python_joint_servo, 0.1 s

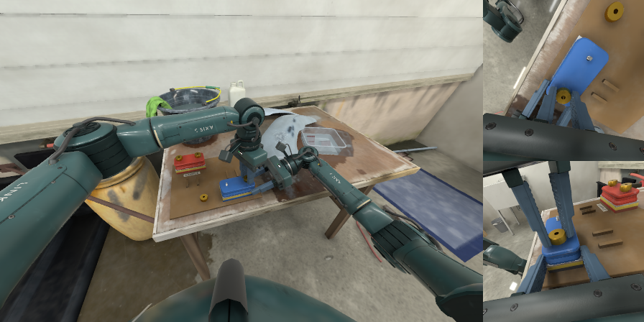R joints 41 27 -37 76 -68 83 -79, 477 -58 30, -23 92 -32, 97 24 1, 55. L joints 88 5 -87 77 -92 92 -165, 472 -42 69, 0 -1 -100, 84 54 -1, 23. Torso joints 247. Base. Camera 114 -5 435, 77 -4 -64, -5 -100 0
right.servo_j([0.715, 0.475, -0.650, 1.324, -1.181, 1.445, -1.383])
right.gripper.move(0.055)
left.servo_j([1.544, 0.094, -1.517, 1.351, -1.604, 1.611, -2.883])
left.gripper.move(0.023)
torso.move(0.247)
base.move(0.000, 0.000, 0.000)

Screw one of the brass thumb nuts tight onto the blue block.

right.servo_j([0.715, 0.474, -0.651, 1.324, -1.182, 1.443, -1.381])
right.gripper.move(0.040)
left.servo_j([1.543, 0.099, -1.512, 1.356, -1.602, 1.606, -2.884])
left.gripper.move(0.034)
